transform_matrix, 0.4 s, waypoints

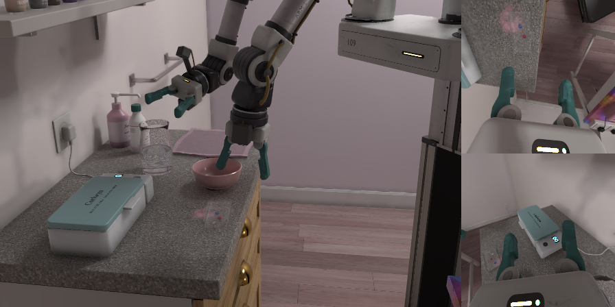R 612 -182 209, 87 43 -23, 48 -85 22, 72. L 547 71 135, 11 -6 -99, -70 70 -12, 72. Camera 956 889 510, -40 -85 -35, -90 43 -3
right matrix: 0.102 0.478 0.872 0.612 0.307 -0.849 0.429 -0.182 0.946 0.224 -0.233 0.209; gripper: 0.072
left matrix: -0.706 -0.699 0.113 0.547 -0.707 0.705 -0.058 0.071 -0.039 -0.121 -0.992 0.135; gripper: 0.072

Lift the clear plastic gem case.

right matrix: 0.013 0.779 0.627 0.526 0.073 -0.626 0.776 -0.133 0.997 0.036 -0.065 0.185
left matrix: -0.579 -0.801 0.151 0.565 -0.815 0.576 -0.063 0.038 -0.037 -0.160 -0.986 0.099; gripper: 0.064
